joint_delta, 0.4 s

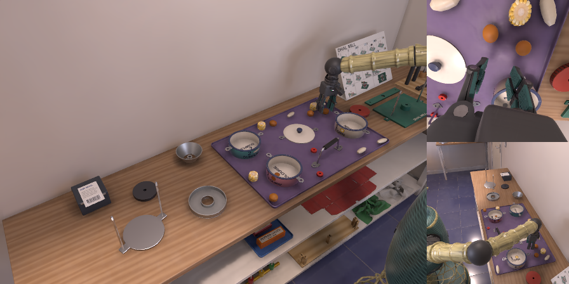R joints 144 43 24 93 -52 -71 49, 765 -428 91, -1 1 -100, -48 -88 0, 50. Torso joints 498. Base. Camera 134 975 1087, 55 -53 -65, -71 -71 -3

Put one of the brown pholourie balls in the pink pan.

R494525488455487481450500 B500500500
